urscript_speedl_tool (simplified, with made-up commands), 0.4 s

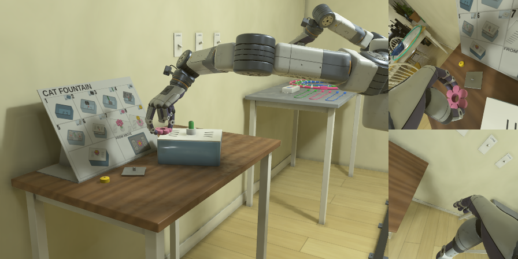R 418 135 1654, 0 100 0, -68 0 73, 96, tips 15 -12 123, 21 106 124, 4 106 125, -13 107 122, -28 104 102. L -102 295 1199, -1 100 0, 77 1 63, 44, tips 15 -15 124, 23 -75 125, 6 -74 125, -10 -42 56, -22 -42 51. Base. Camera 434, 0 24 97, 100 0 0

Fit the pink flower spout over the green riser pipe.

right: speedl(in_tool([0.000, 0.000, 0.000, 0.00, 0.00, 0.00]), a=5)
right: rq_move(0)
right: set_thumb([0.000, 0.000, 0.000])
right: set_index([0.000, 0.000, 0.000])
right: set_middle([0.000, 0.000, 0.000])
right: set_ring([0.000, 0.000, 0.000])
right: set_little([0.000, 0.000, 0.000])
left: speedl(in_tool([0.060, 0.214, -0.080, -0.01, 0.00, 0.41]), a=5)
left: rq_move(176)
left: set_thumb([0.000, 0.000, 0.000])
left: set_index([0.000, 0.000, 0.000])
left: set_middle([0.000, 0.000, 0.000])
left: set_ring([0.000, 0.000, 0.000])
left: set_little([0.000, 0.000, 0.000])
set_base([0.000, 0.000, 0.000])
